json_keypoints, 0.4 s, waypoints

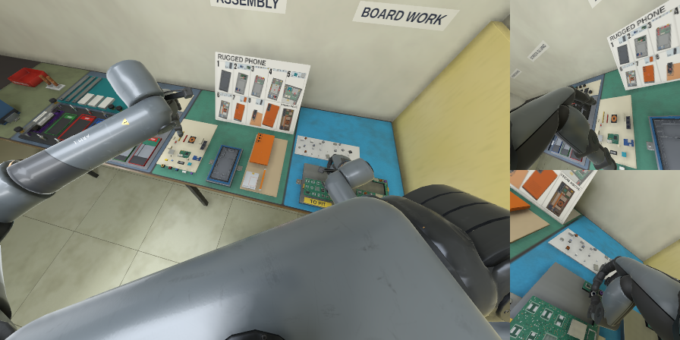R 318 -429 45, 0 0 -100, 77 -64 0, 0, tips 17 35 108, 25 57 109, 6 45 64, -13 42 57. L 581 78 268, 0 0 -100, -100 0 0, 96, tips 17 13 122, 29 -106 123, 6 -107 125, -18 -107 121. Base. Camera 111 -22 676, 45 -16 -88, -34 -94 0
{"right": {"points": [317.3, -429.3, 165.2, 310.1, -422.6, 45.2, 325.5, -435.3, 45.2], "thumb": [17.2, 34.8, 107.7], "index": [24.8, 56.9, 109.4], "middle": [5.6, 44.6, 64.5], "ring": [-13.5, 42.0, 57.2]}, "left": {"points": [581.5, 77.9, 388.2, 523.3, 77.9, 268.2, 639.3, 78.0, 268.1], "thumb": [16.9, 12.6, 122.0], "index": [29.1, -106.0, 123.5], "middle": [5.6, -106.9, 124.6], "ring": [-18.0, -107.0, 121.0]}, "base": [0.0, 0.0, 0.000]}

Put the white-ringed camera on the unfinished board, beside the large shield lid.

{"right": {"points": [262.3, -424.1, 158.6, 255.3, -417.6, 38.5, 269.8, -431.3, 38.6], "thumb": [18.0, 39.9, 105.6], "index": [24.9, 52.2, 107.1], "middle": [5.6, 44.3, 64.7], "ring": [-13.4, 42.1, 57.0]}, "left": {"points": [581.7, 78.0, 388.0, 523.7, 77.9, 268.0, 639.7, 78.0, 268.0]}, "base": [0.0, 0.0, 0.001]}
